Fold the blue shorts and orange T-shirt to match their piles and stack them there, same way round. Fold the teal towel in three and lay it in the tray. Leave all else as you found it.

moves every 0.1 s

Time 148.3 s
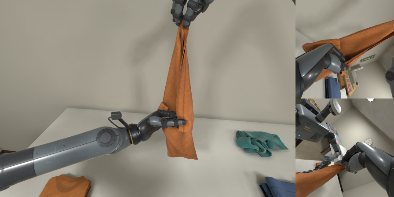C533 R523506347457590495434465434000t514548619i524551623m506559625r487551621e581518299 L526572334592478469466488407000t516460624i524447625m506449626r487452621e395578282 E496533

R501501500497509503500e516515499 L478498500
R502501500498509503500e516516499 L478499501
R502502500497510503500t507521488e516516499 L478499501
R502502500497510503500 L479498501
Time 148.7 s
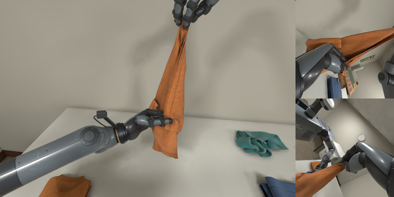C533 R524507347452588498426458447000t514548619i524551623m506558625r487551621e588524299 L515572335593478469466488407000t516460624i524447625m506449626r487452621e391584273 E496533

R502502499497510503500e515514496 L479498501501500500500e494509483
R502502499497510503500i499485493 L480498501
R502502500497511503500e516513494 L481498501
R503502500496511503500e515514494 L483498501
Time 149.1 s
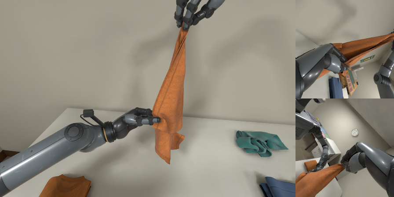C533 R524508347448586502420453462000t514548619i524552623m506558625r487551621e595530296 L506571335593479469466489407000t516460624i524447625m506449626r487452621e388587266 E496533

R503503500496511503500r500499500e514515494 L484497502501500502500
R503503500497511503500 L486496502503499505500
R503503499497511503500m500488494e515510490 L487495501505498507500
R503503499496511503500 L487495501505498508500
